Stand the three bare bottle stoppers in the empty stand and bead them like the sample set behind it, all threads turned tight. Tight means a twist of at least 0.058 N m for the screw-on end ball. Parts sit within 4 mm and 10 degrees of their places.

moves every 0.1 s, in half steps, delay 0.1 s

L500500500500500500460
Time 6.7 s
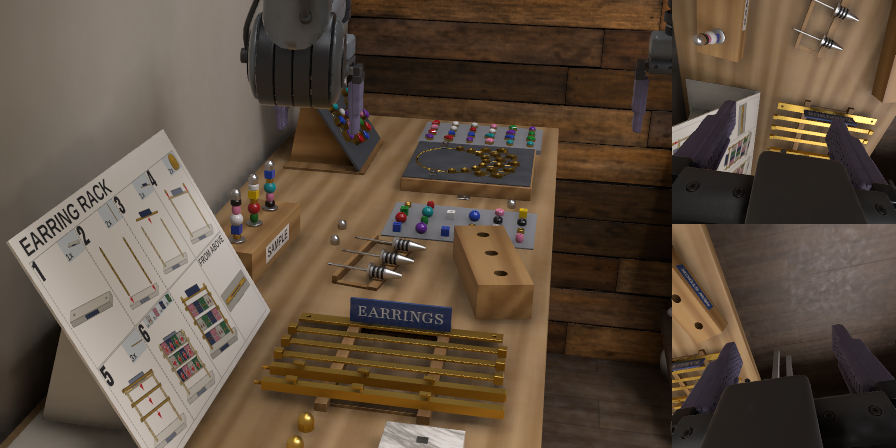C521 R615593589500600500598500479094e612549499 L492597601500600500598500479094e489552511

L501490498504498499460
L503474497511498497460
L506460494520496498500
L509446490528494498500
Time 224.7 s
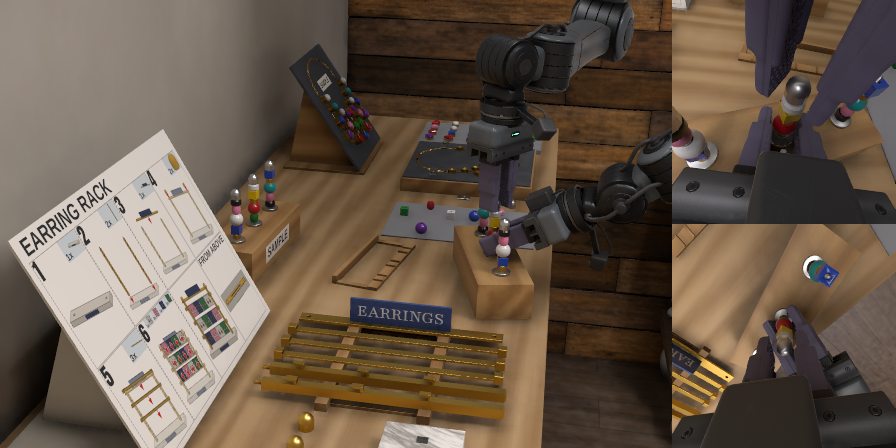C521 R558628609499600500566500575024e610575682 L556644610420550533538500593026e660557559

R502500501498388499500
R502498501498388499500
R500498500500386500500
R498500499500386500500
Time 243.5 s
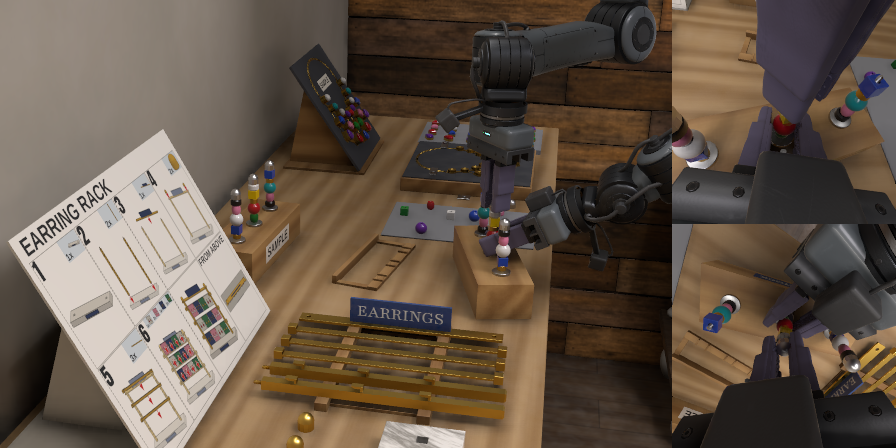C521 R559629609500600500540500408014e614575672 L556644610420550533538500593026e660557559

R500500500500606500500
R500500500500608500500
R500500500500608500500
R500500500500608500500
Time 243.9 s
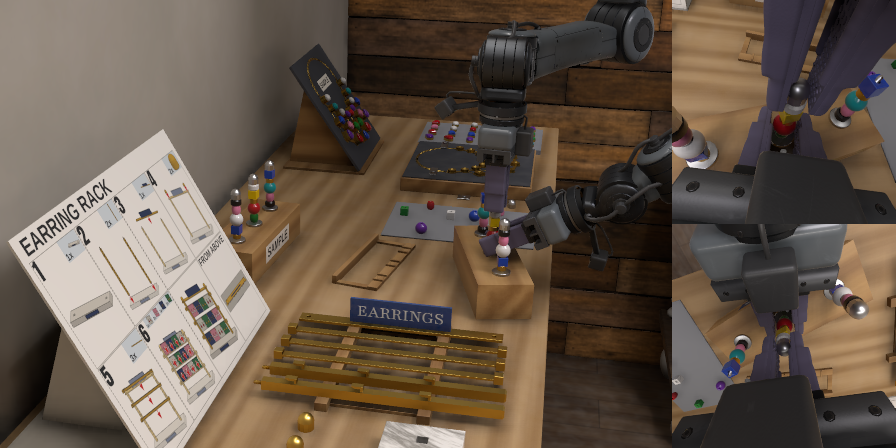C521 R558629609500600500458500409014e615575677 L556644610420550533538500593026e660557559

R500500500500608500500
R502500501500608500500
R502500501500606500500
R500500500500608500500
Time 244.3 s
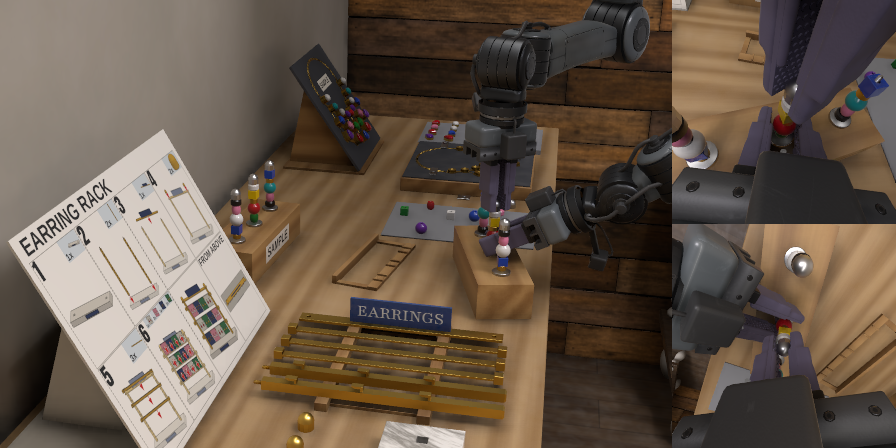C521 R559629609500600500405500470014e615575680 L556644610420550533538500593026e660557559

R500500500500608500500
R502500501500608500500
R502500501500608500500
R500500500501608498500
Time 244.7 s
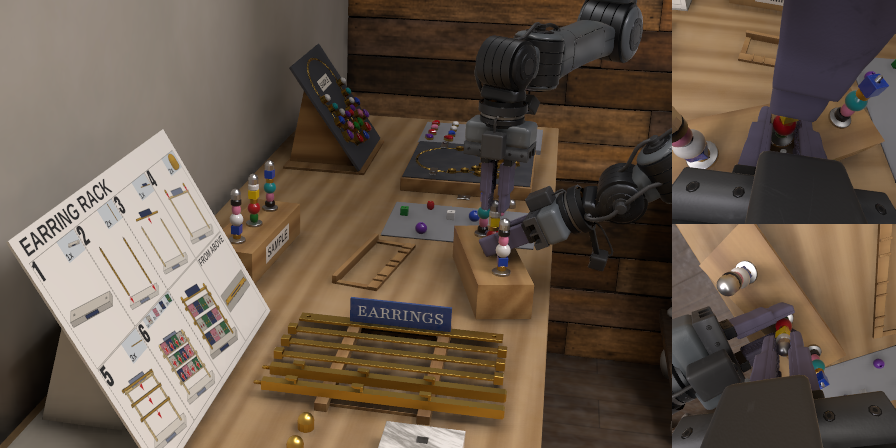C521 R558629609499600500414500551014e613575682 L556644610420550533538500593026e660557559

R500500500501608498500
R502500501500608500500
R502500501500608500500
R502500501500608500500
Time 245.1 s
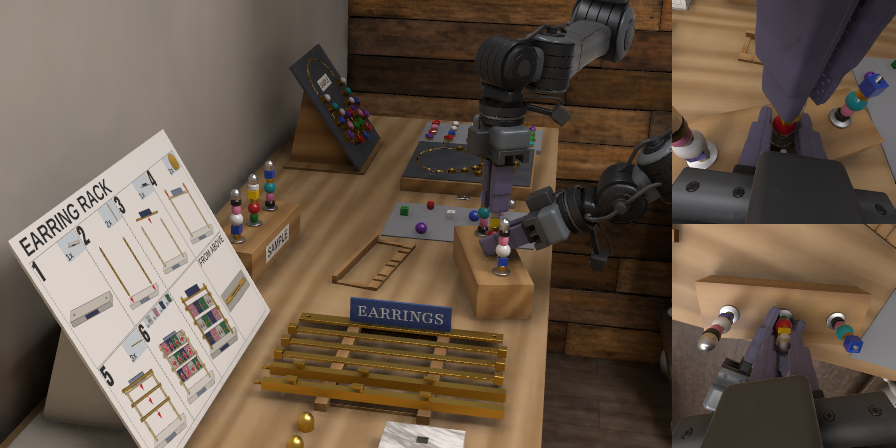C521 R558629609500600500480500598014e610575682 L556644610420550533538500593026e660557559

R500500500500608500500
R500500500500608500500
R500502500500606500500e474494484
R502502501500608500500
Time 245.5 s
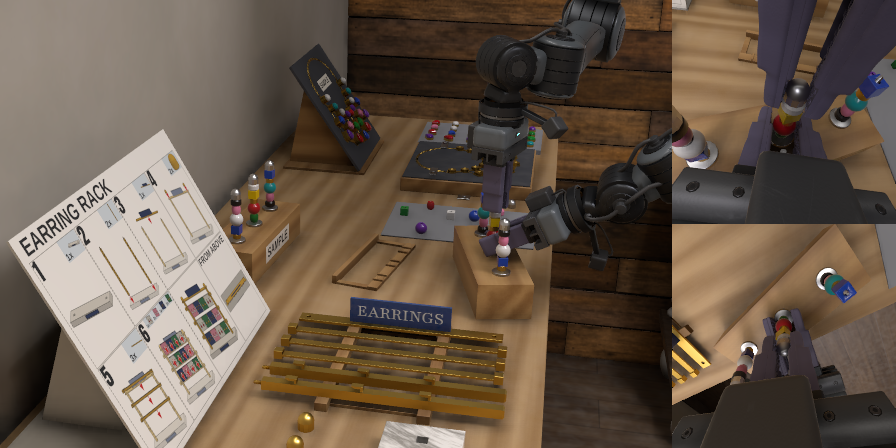C521 R558629609500600500560500580014e606575681 L556644610420550533538500593026e660557559

R502502501500608500500
R500502500500608500500e491498491
R500502500498606499500e501500498
R502502501498598499500e503502499
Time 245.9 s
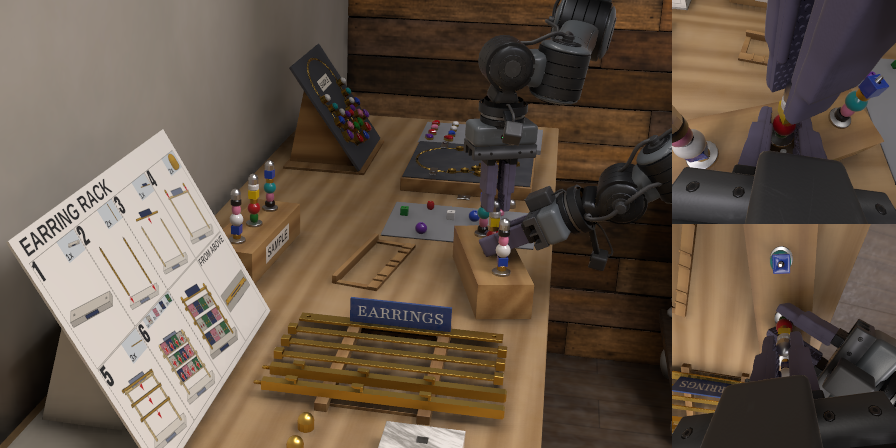C521 R558629609500600500600500510014e601574678 L556644610420550533538500593026e660557559

R502502501500588500500e503500499
R500502500500578500500e504500500
R500502500500568500500e503500499
R500502500500558500500
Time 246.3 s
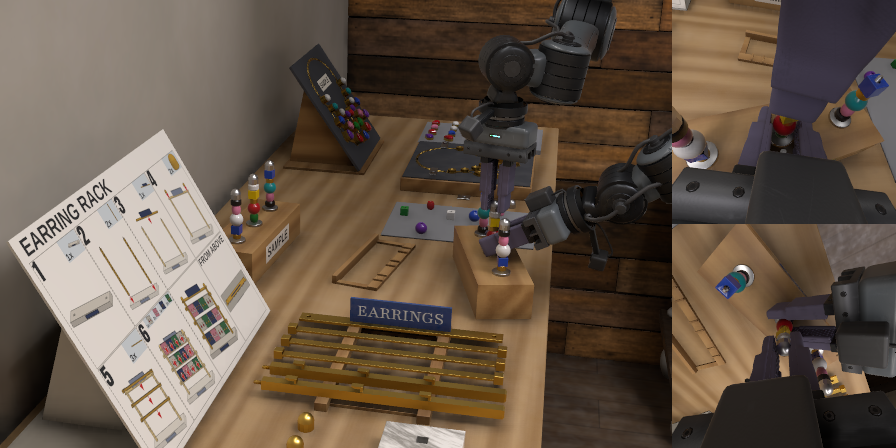C521 R558629609500600500585500448014e601574678 L556644610420550533538500592026e660557559

R502502501500548500500e503500499
R502500501500538500500
R502500501501528498500
R500502500501516498500
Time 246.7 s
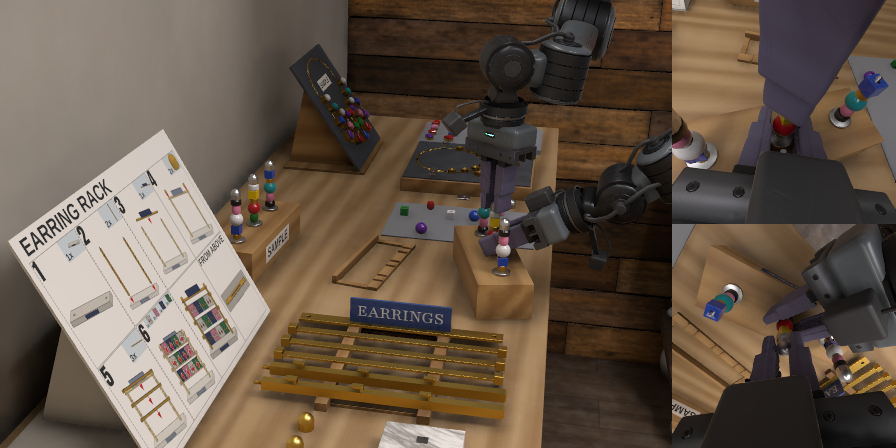C521 R559629609499600500563500423015e601574678 L556644611420550533539500592026e660557559

hold
hold
R500500500500502500510
hold
hold
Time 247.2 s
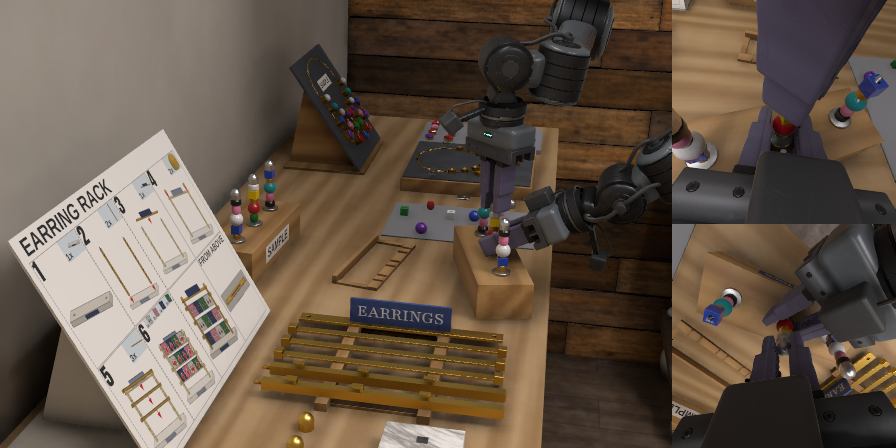C521 R559629609500600500560500420015e600573677 L556644611420550533538500592026e660557559

hold
hold
hold
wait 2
R502484505500482500500 L500500500500500500514
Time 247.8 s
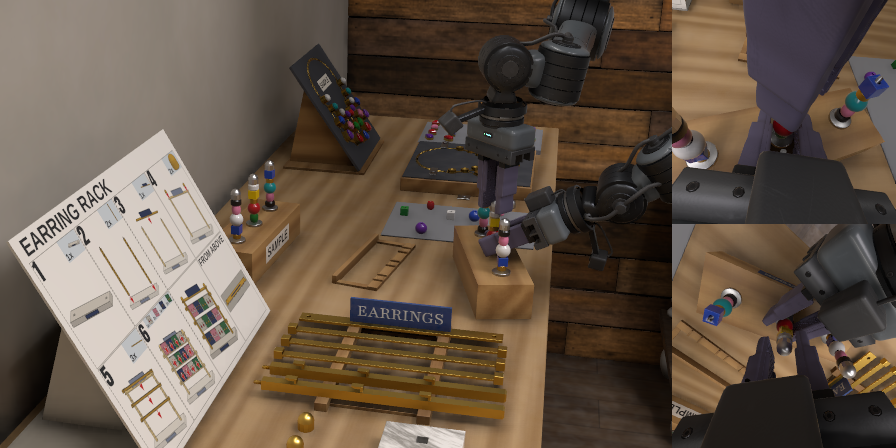C521 R558629609500600500559500419025e600573677 L556644611420550533538500593026e660557559

R506468516500462500500
R509472543500438500500
R516484566500416500500 L504500500
R521492580500408500500 L520492494
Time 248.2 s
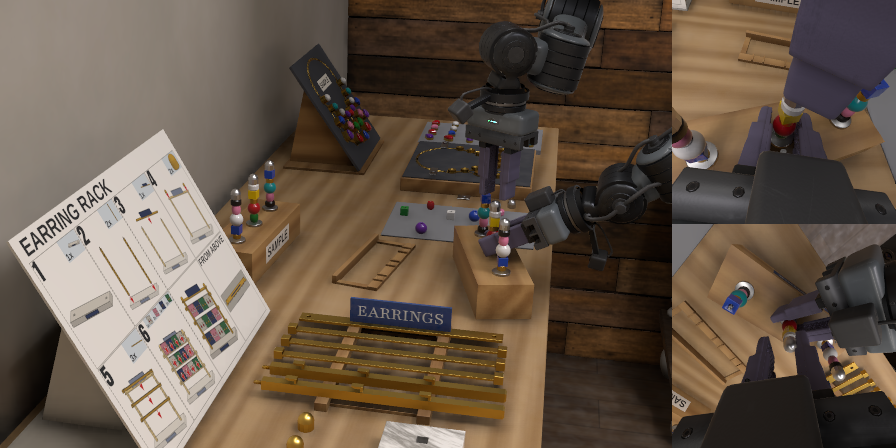C521 R559624614500600500579500439025e597573686 L556644610420550533538500593029e660557559

R522498582498406499500 L540482485
R522504582499404497500 L559476480
R522508582500404500500 L563474491
R520512581502406501500 L537480530
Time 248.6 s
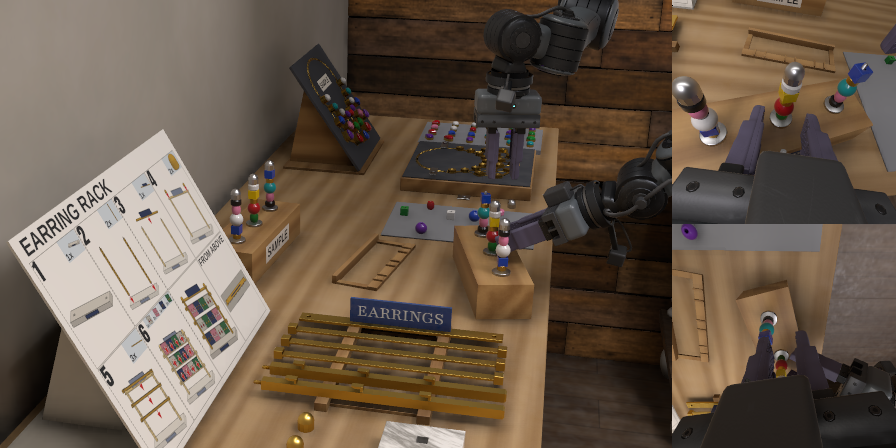C521 R564623632500600500600500508025e610573703 L564640608420550533538500593040e666551556

R520518581502406501500 L507492569
R517524584500404500500 L483502582
R519528579500404500500 L473510571
R519532574500406500500 L460516550
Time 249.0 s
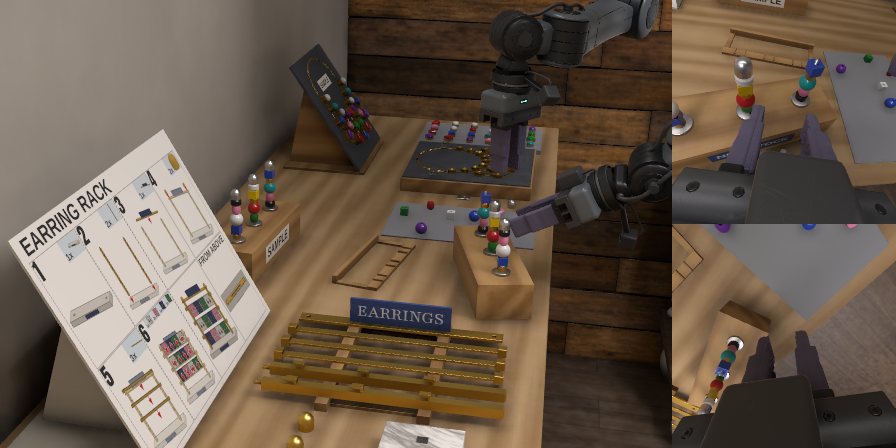C521 R569627651500600500569500572025e631570711 L568638619420550533538500593040e667550563

R517536575500406500500 L450520533
R517538574500404500500 L454518519
R519538574499404502500 L466514511
R518538576501406503500 L482508507
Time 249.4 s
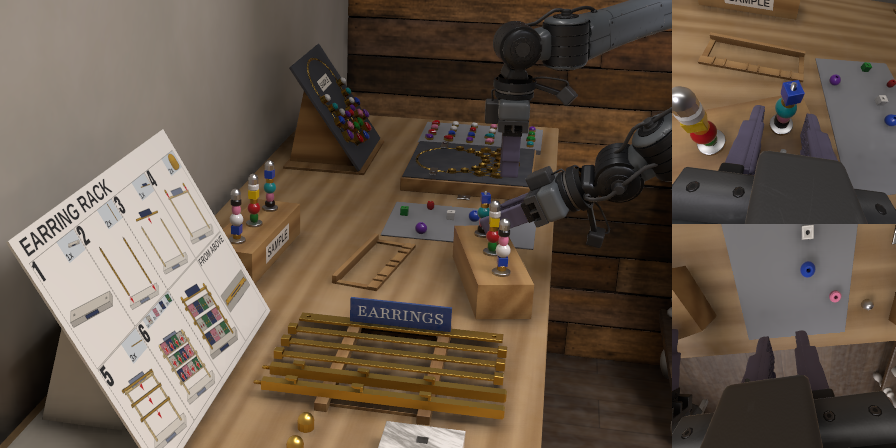C521 R573635668501600500503500600025e654565702 L558642628420550533538500593040e659557570

R518538576502406501500
R518538576502404501500
R519538574500408500500
R517538569500424500500
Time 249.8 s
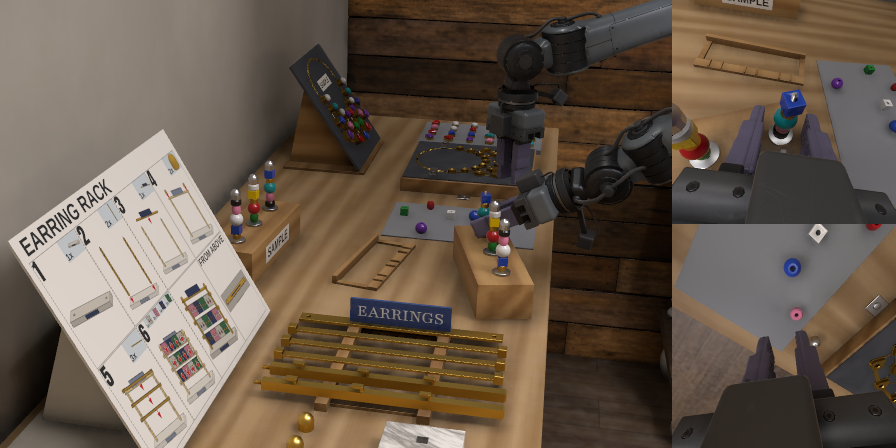C521 R577643684500600500435500576025e664561688 L556643629420550533538500593040e657558571

R513536559500442500500
R507534538500466500500
R503528517500484500500
R500516504
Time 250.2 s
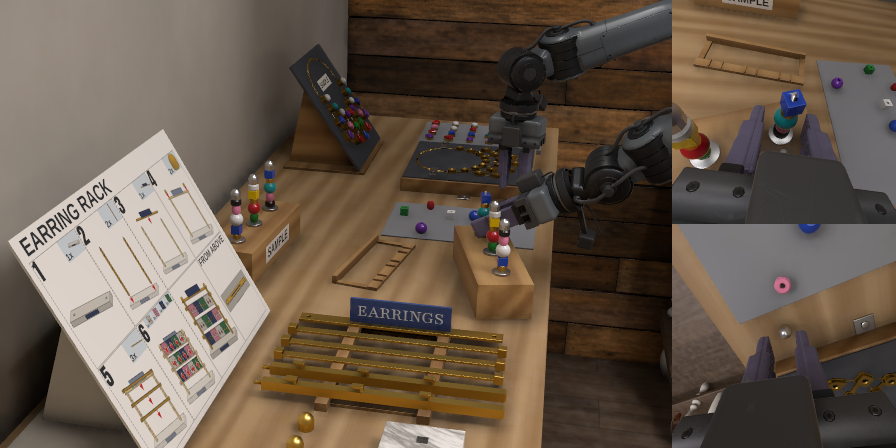C521 R580652697500600500408501540025e662562687 L556643629420550533538500593040e657558571

hold
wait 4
R501500498
hold
hold
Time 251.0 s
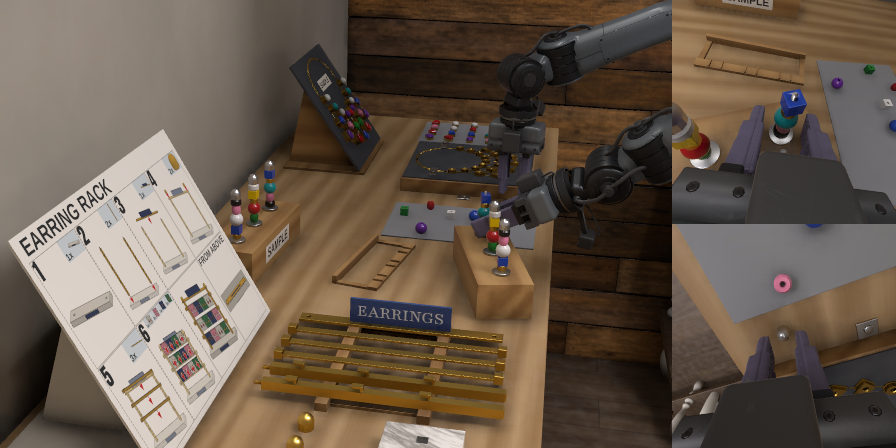C521 R581654698500600500407500538025e662563689 L556643629420550533538500593040e657558571

hold
R500514500
R501530498
R501532498 L497504501
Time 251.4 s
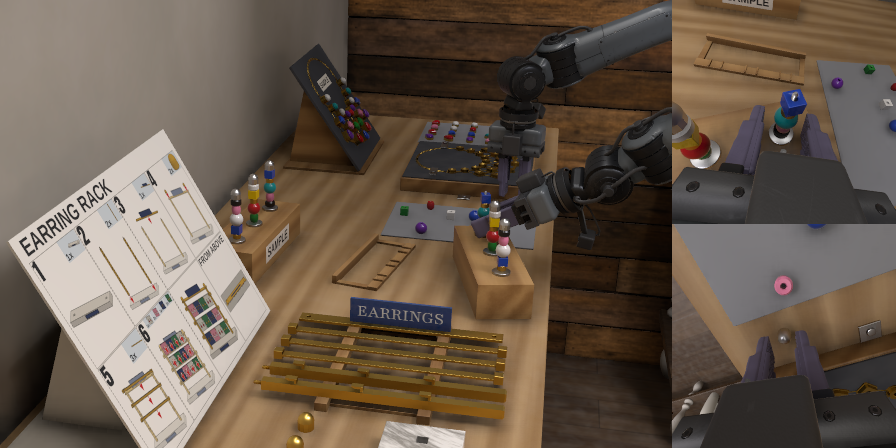C521 R581656697500600500407501538025e661563690 L556643629420550533538500593040e657558571

R500526500 L495506502
R500516500 L497504503
hold
hold
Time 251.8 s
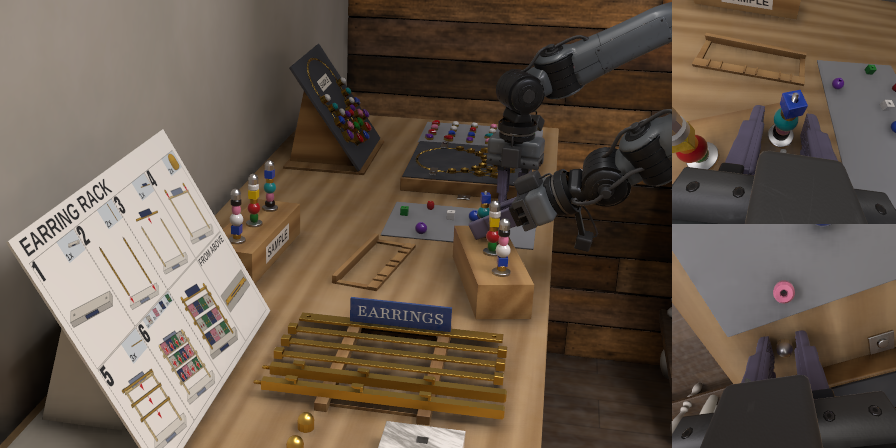C521 R581661697500600500407500538025e660564693 L555644629420550533538500593040e657559571

R500500500500500500475 L500500500500500500460
hold
hold
hold
hold
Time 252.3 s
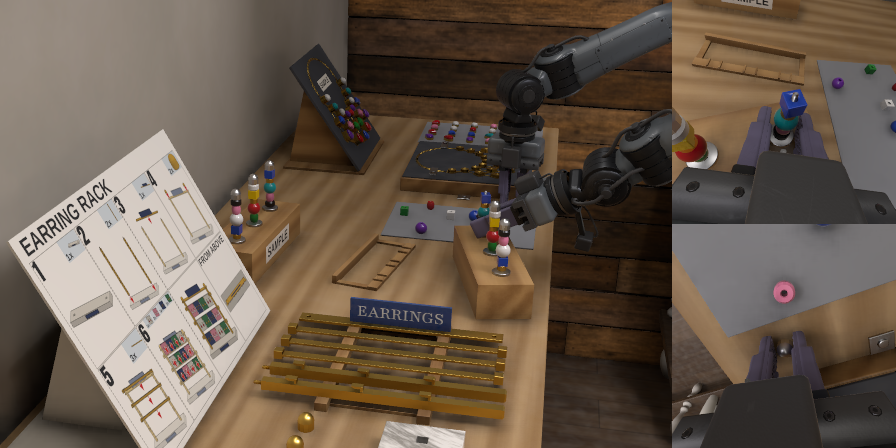C521 R581661697500600500407500538015e660564693 L555644629420550533538500593026e656559571

hold
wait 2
R501476498500488500500
R497450492500474500500
R490440469500458500500
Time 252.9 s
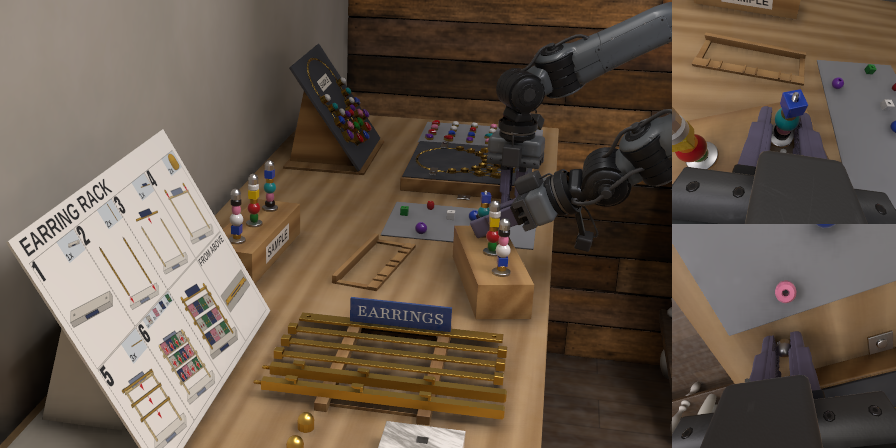C521 R581659697500600500406500534015e660563693 L555644629420550533538500593026e656559571

R480438443500444500500
R474442427500438500500
R472448420500436500500
R472452415500436500500
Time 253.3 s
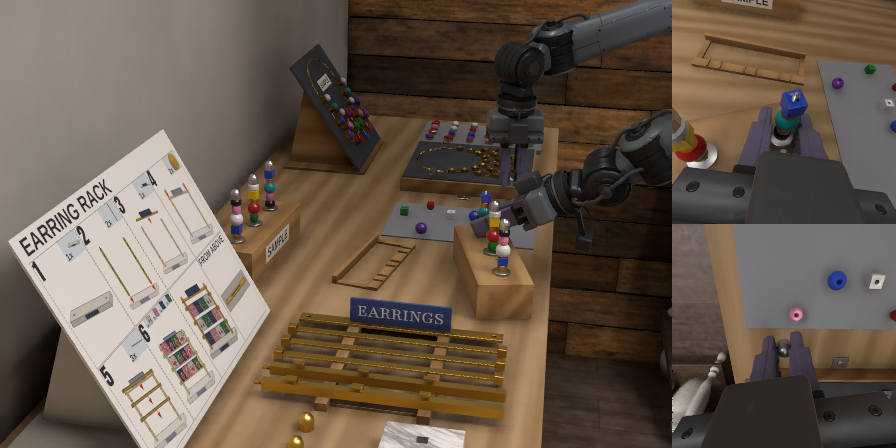C521 R577645686500600500400500495015e660563698 L555644629420550533538500593026e656559571

R472452415498436499500
R470452414498436499500
R470452414498438499500
R471452417500438500500
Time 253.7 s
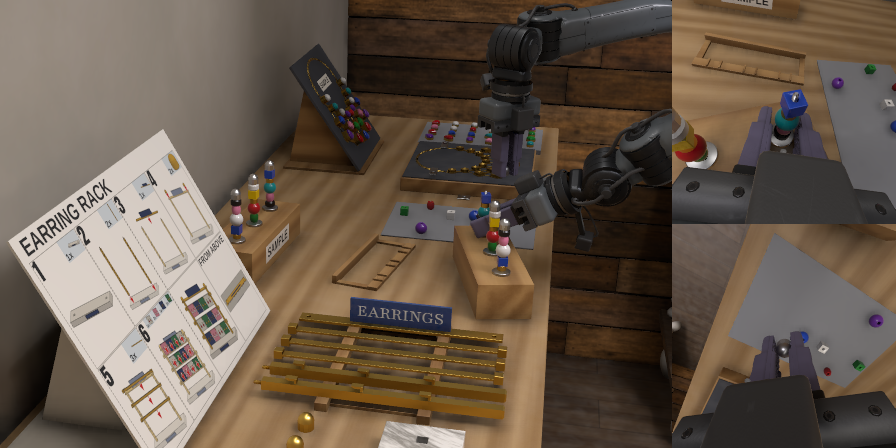C521 R571634667500600500415500447015e652567695 L555644629420550533538500593026e657559571

R471454413500436500500
R471462413500436500500
R470472410498440499500
R468482409500450500500
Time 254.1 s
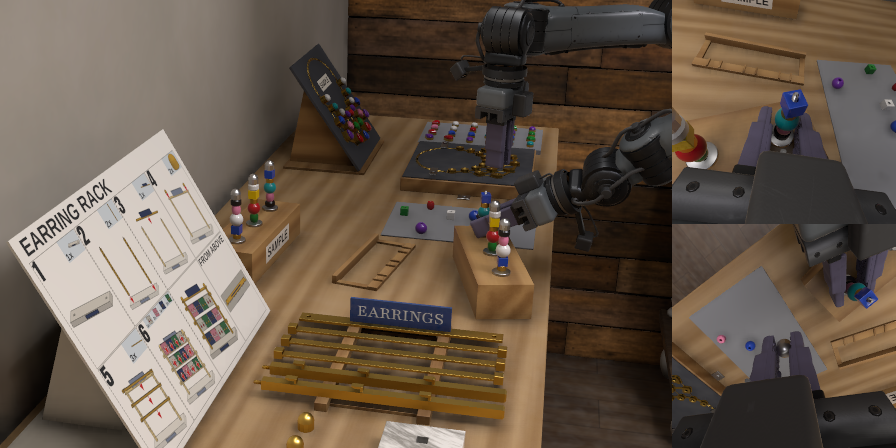C521 R564624648500600500450500413015e642572682 L555644629420550533538500593026e657559571

R470494414500462500500
R479506438500478500500
R489512460498490499500
R497510483
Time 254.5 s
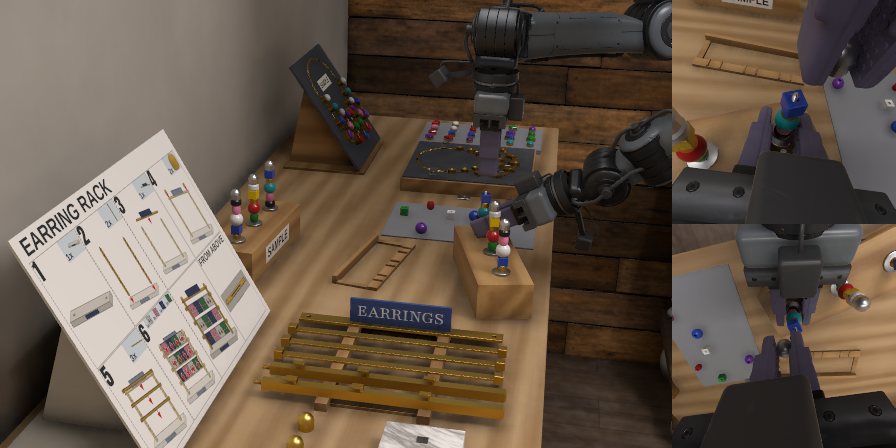C521 R558622630500600501478501402015e629574674 L555644629420550533538500593026e657559571

hold
hold
hold
hold
R499514502
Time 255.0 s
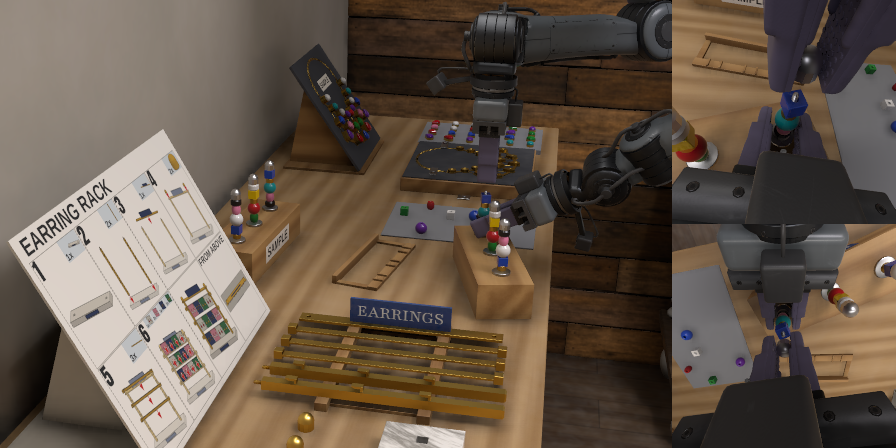C521 R557624628500600500480500402015e628574674 L555644629420550533538500593026e657559571

R499528502
R499526502
R500514500
R501508498
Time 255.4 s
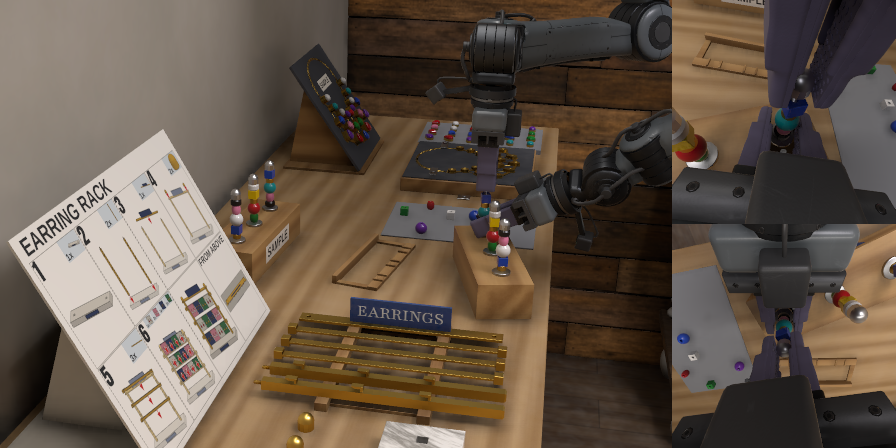C521 R557628628500600500479500402015e625575678 L555644629420550533538500593026e657559571

R500504500
R500502500
hold
hold
R500502500500546500500
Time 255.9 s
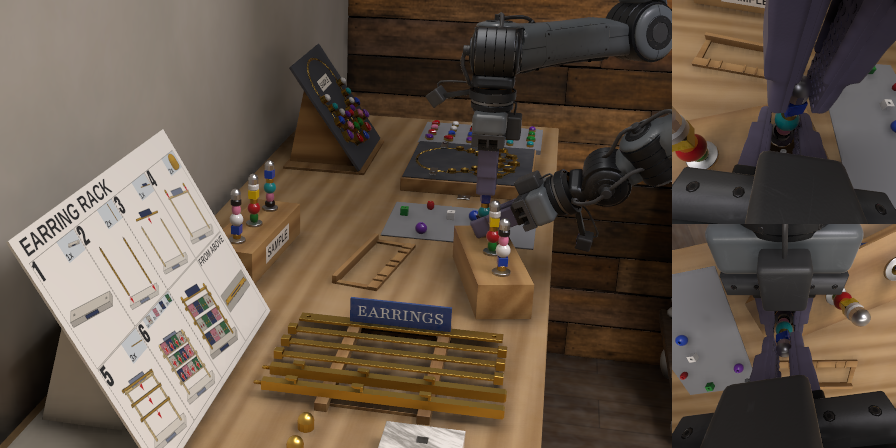C521 R558629628500600500479500402015e625575679 L555644629420550533538500593026e657559571

R500502500500592500500
R500502500500606500500
R500502500500610500500
R500502500500610500500
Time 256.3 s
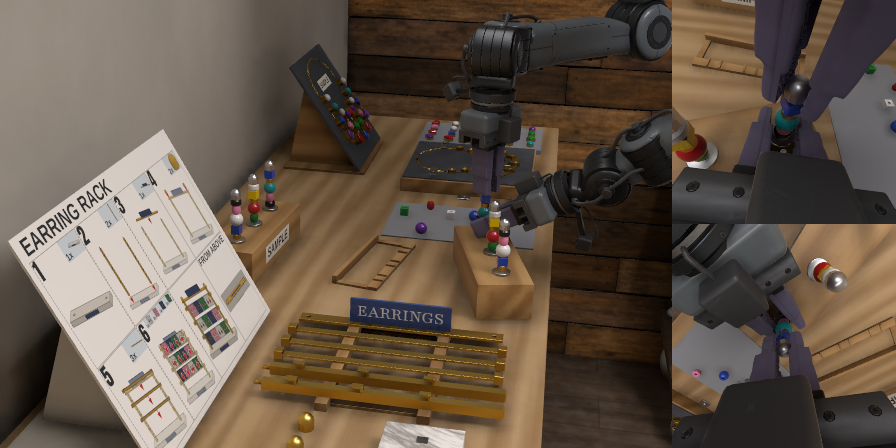C521 R557629628500600500424500435015e625575682 L555644629420550533538500593026e657559571

R500502500500610500500
R500502500500610500500
R500502500500610500500
R500502500500608500500
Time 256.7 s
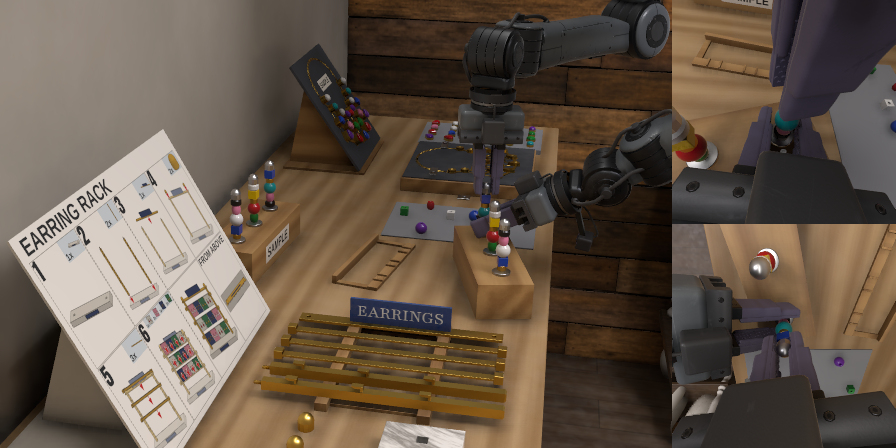C521 R557629628500600500401500513015e625575687 L555644629420550533538500593026e657559571

R502502501500608500500
R502502501500610500500
R500502500500610500500
R500502500500610500500
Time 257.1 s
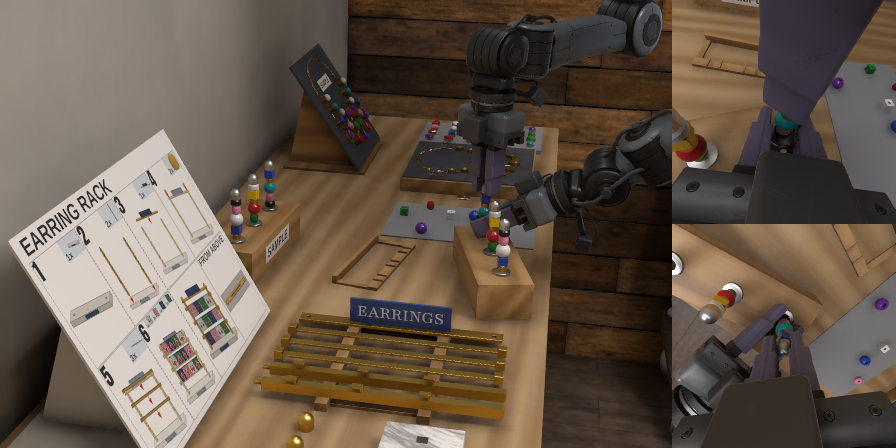C521 R557629628500600500442500582015e623575691 L555644629420550533538500593026e657559571

R500502500500610500500
R500502500500608500500
R500502500500608500500
R500502500500608500500
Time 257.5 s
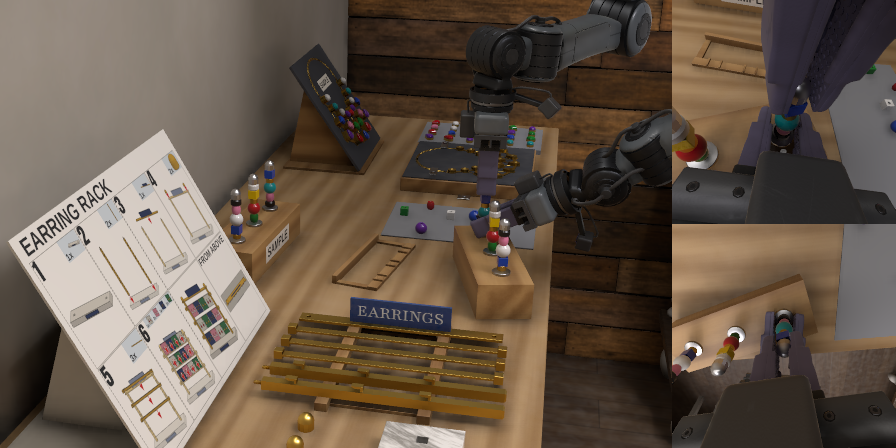C521 R557629628500600500522500598015e619575693 L555644629420550533538500593026e657559571

R500502500500610500500
R500502500500610500500
R500502500500608500500
R500502500500608500500
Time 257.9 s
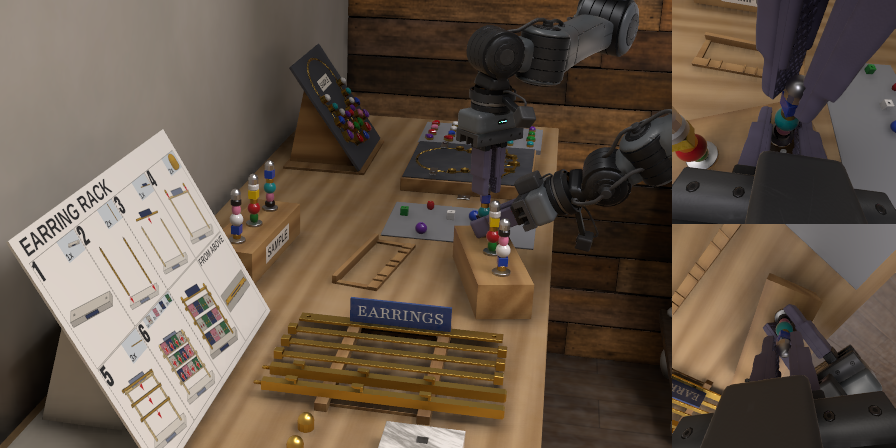C521 R557629628500600500587500549015e614575694 L555644629420550533538500593026e657559571

R500502500500610500500
R500502500500608500500
R500502500500608500500
R500502500500610500500
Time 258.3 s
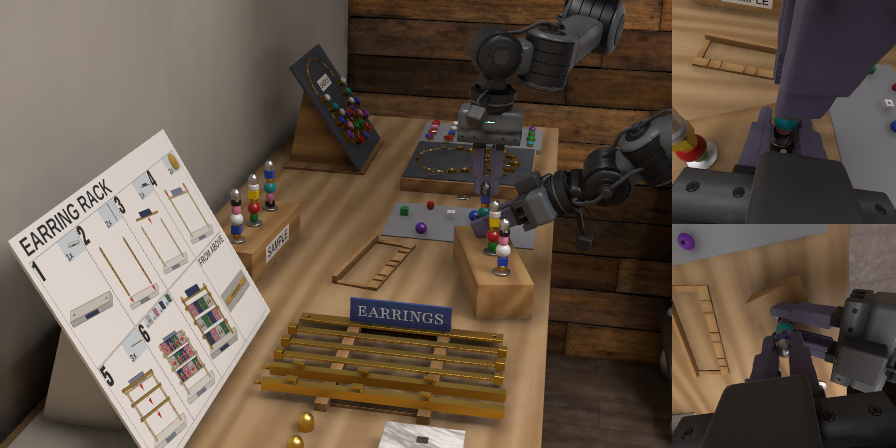C521 R557629628500600500595500469015e608575694 L555644629420550533538500593026e657559571

R500502500500604500500e488500497
R500502500500580500500
R501502498500554500510
R500502500500528500509
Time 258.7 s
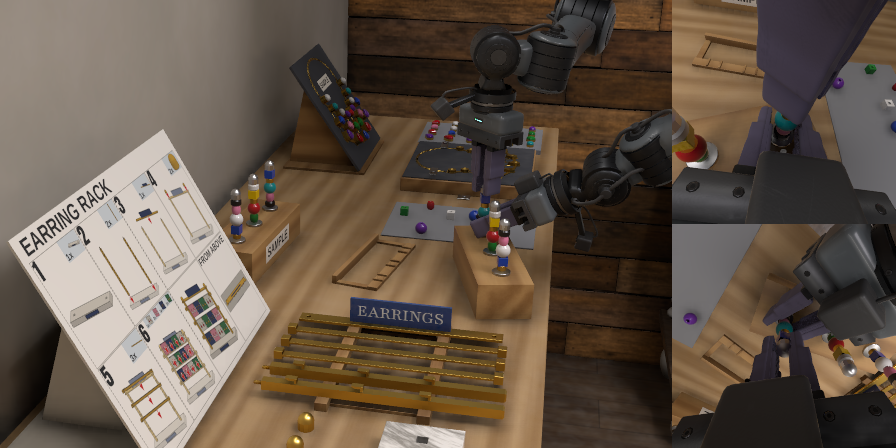C521 R557629628500600500554500416015e604574693 L555644629420550533538500593026e657559571

hold
hold
R500502500500500500500
R501500498
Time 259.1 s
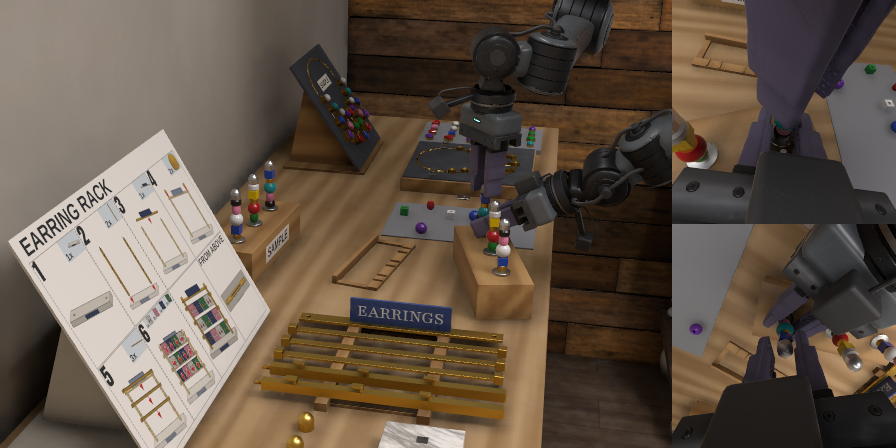C521 R557629628500600500547500412024e604574693 L555644629420550533538500593026e657559571

R501498498500492500500
R500498500500452500500
R500498500500408500500
R502500501500390500500
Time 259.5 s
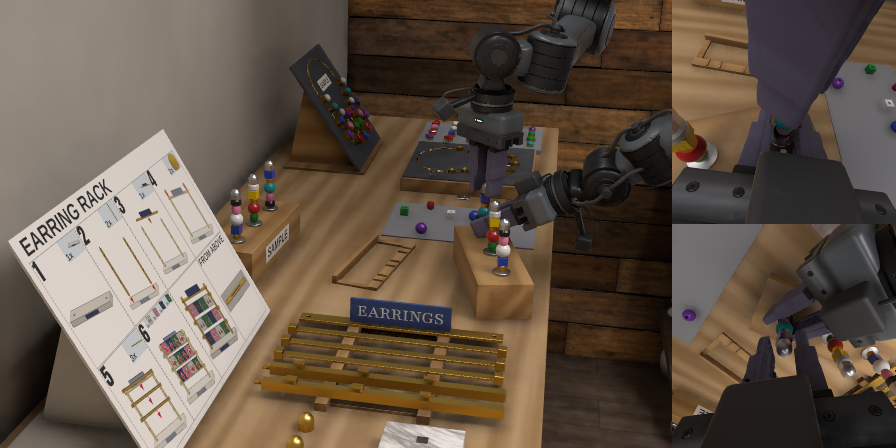C521 R557629628500600500568500427024e605574693 L555644629420550533538500593026e657559571

R500500500500388500500
R500498500500388500500
R500498500498388499500
R500498500498386499500
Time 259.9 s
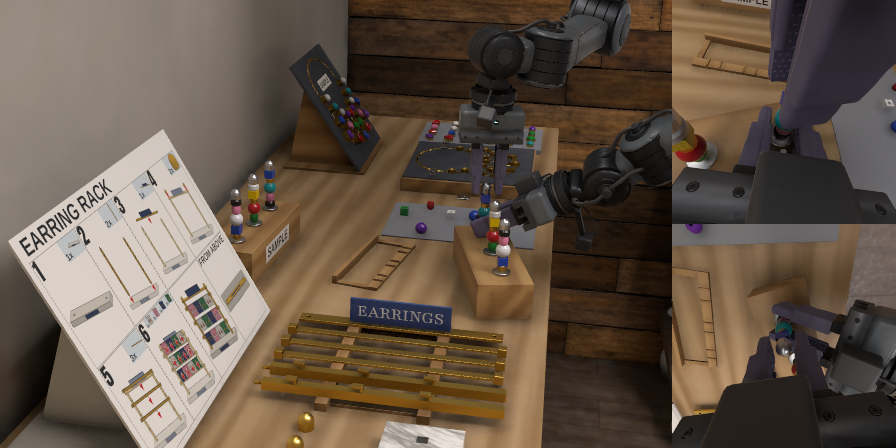C521 R557629628500600500600500505024e611575694 L555644629420550533538500593026e657559571

R500498500500388500500
R500498500500388500500
R500500500500388500500
R500500500500388500500
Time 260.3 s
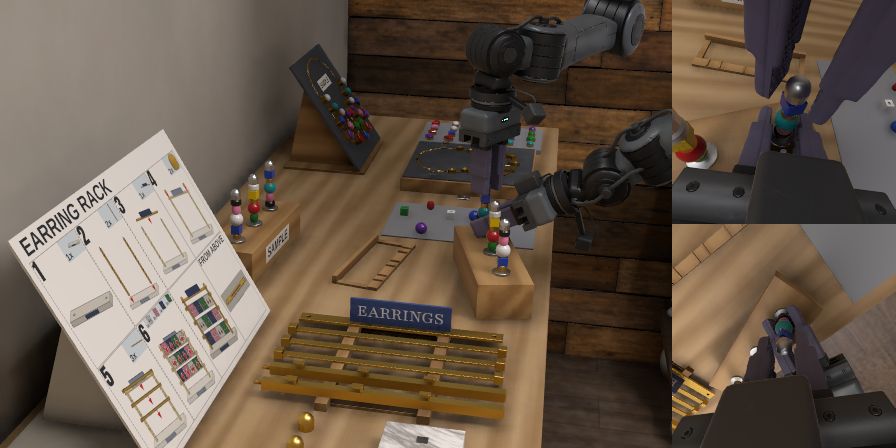C521 R558628628500600500560500580024e617575694 L555644629420550533538500593026e657559571

R500500500500386500500
R500500500498386499500
R500500500498388499500
R500500500500388500500
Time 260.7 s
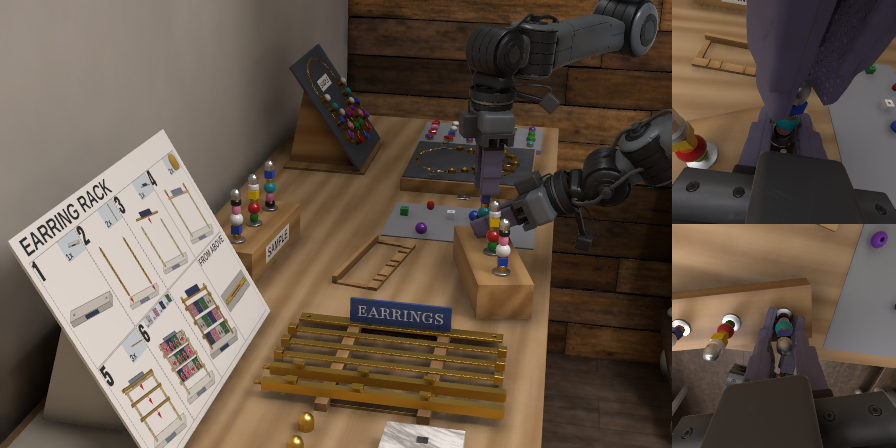C521 R558629628500600500477500597024e622575692 L555644629420550533538500593026e657559571

R498500499500388500500
R498500499500388500500
R500500500500388500500
R502500501500388500500
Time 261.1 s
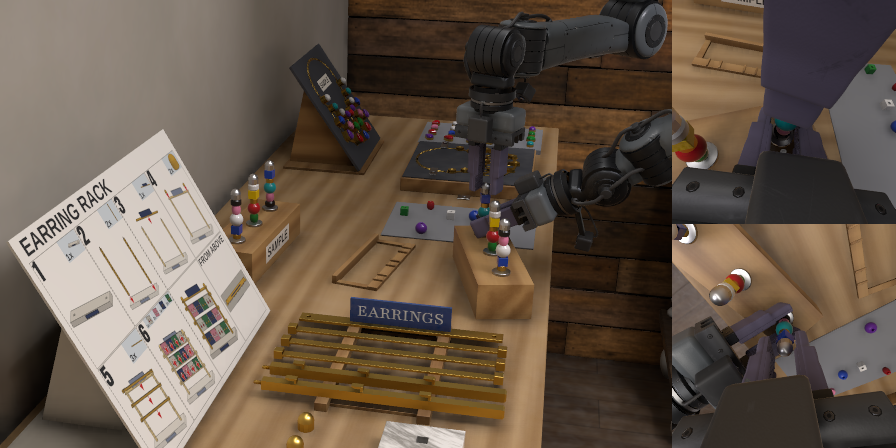C521 R557628628500600500411500545024e624575689 L555644629420550533538500593026e657559571

R500500500500386500500
R500500500500386500500
R500500500500388500500
R500500500500388500500
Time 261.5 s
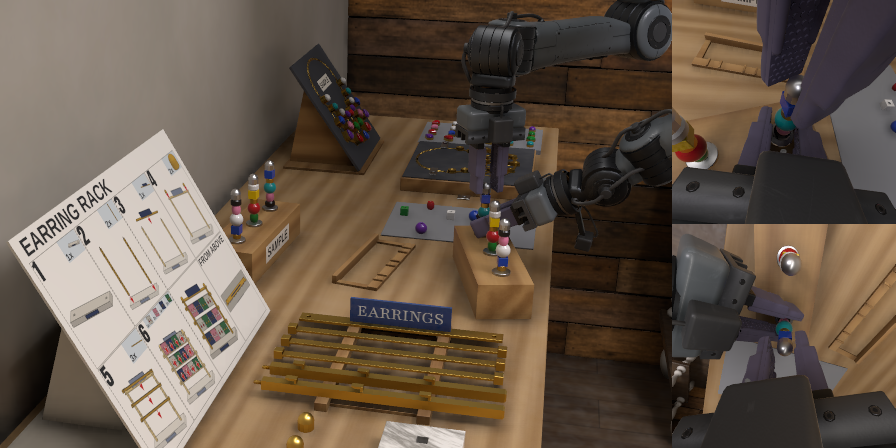C521 R558628628500600500408500460024e625575684 L555644629420550533538500593026e657559571

R500500500500388500500
R500500500500388500500
R500500500500388500500
R500500500500388500500
